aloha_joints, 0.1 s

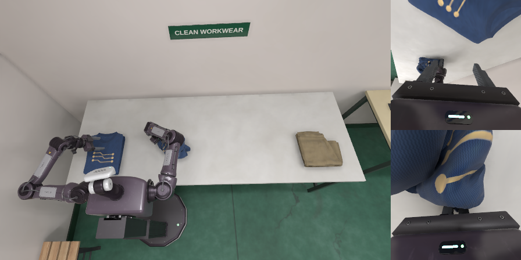R joints 96 12 -126 76 -57 14 105, 536 -84 16, 0 0 -100, -77 64 0, 9. L joints 125 91 -113 121 -69 22 67, 437 285 245, 29 -50 -82, 87 50 0, 80. Torso joints 722. Base. Camera -115 -438 1554, 44 3 -90, -1 -100 -4
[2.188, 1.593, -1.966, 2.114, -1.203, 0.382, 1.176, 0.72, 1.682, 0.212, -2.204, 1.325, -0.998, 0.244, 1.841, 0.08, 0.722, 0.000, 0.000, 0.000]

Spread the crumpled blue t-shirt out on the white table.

[2.189, 1.595, -1.965, 2.116, -1.205, 0.382, 1.176, 0.72, 1.710, 0.237, -2.186, 1.362, -1.016, 0.241, 1.855, 0.05, 0.722, 0.000, 0.000, 0.000]
